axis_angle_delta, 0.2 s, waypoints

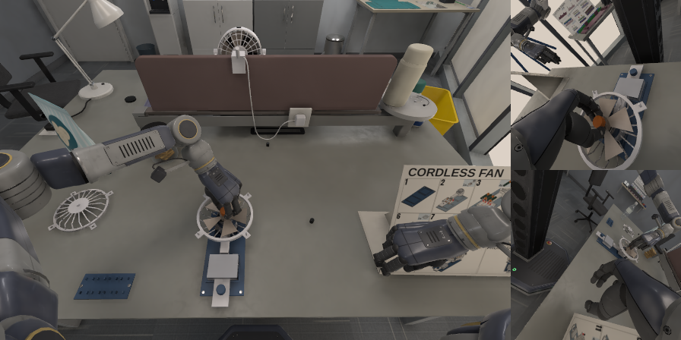R 271 -303 133, 0 0 -100, 0 100 0, 34, tips 15 22 125, 24 71 125, 6 71 125, -10 40 66, -21 39 60. L 435 84 97, 0 -1 -100, 62 79 -1, 16, tips 15 -30 124, 24 -62 125, 6 -61 125, -10 -42 56, -22 -42 51. Base. Head 0 48. Camera 112 -1 621, 67 0 -74, 0 -100 0

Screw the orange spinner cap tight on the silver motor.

right position: 0.0 0.0 0.0; gripper: 3.4; thumb: 0.0 0.1 0.0; middle: 0.0 0.0 0.0; ring: 0.0 0.0 0.0; little: 0.1 0.0 0.0
left position: 0.0 0.0 0.0; rotation: 0.02 -0.01 -1.00 25.9; gripper: 0.1; thumb: 0.1 -1.5 -0.4; index: -0.2 0.9 -0.3; middle: 0.0 0.6 -0.3; ring: 0.0 0.0 0.0; little: 0.0 0.0 0.0
base: 0.0 0.0 0.0
head: -0.1 0.0
